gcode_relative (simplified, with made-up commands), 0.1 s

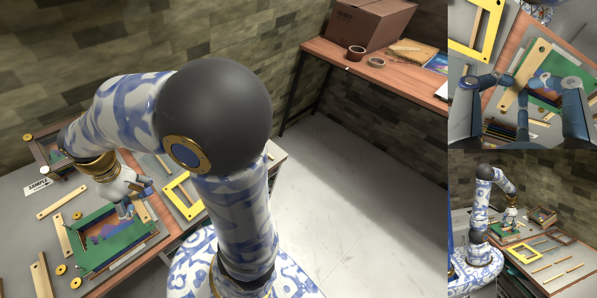R 362 125 116, -2 -5 -100, 0 100 -5, 23, tips 0 -23 133, 16 10 132, -14 10 132. Base. Camera 0 103 662, 50 -40 -77, -63 -78 0

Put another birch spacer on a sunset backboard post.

G91 G1 X0.0 Y0.1 Z-1.0 A0.0 B0.0 C0.0 S19.3
